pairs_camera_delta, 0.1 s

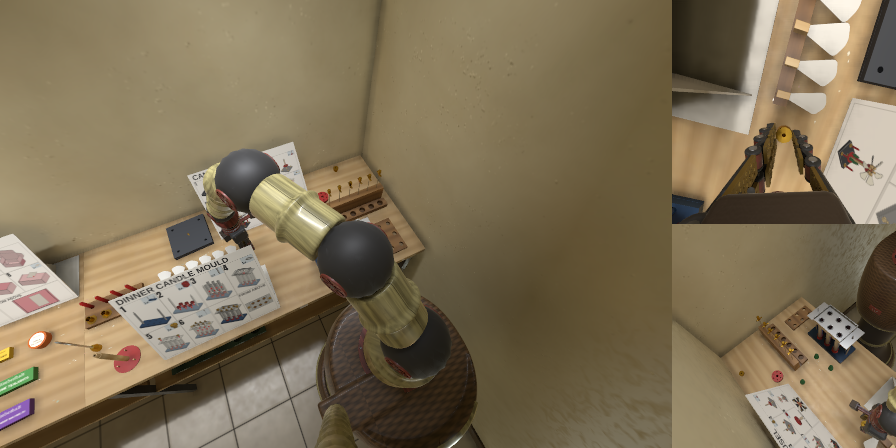R -357 91 1071, -2 49 87, -68 -64 35, 25. Base. Camera 1852, 1 -50 -87

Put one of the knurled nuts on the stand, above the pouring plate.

position x=+9 y=-31 z=-50 rotation rx=-0.1 ry=+0.2 rz=-0.4 grip=-8
